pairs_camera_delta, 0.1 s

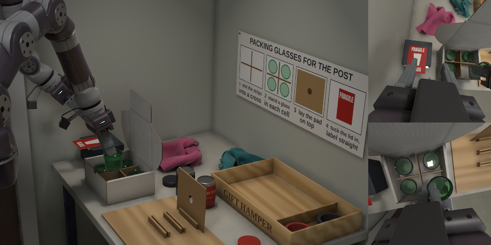R -214 82 1725, 30 87 40, 47 22 -85, 8. L -316 -37 1843, 59 61 52, 41 33 -85, 57. Base. Camera 838, 1 -93 -36

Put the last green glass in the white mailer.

R: position x=+0 y=+0 z=-1 rotation rx=+0.3 ry=-0.3 rz=-0.3 grip=-8 | L: position x=+0 y=+0 z=-1 | base forward=+0 left=+0 turn_left=+0.0
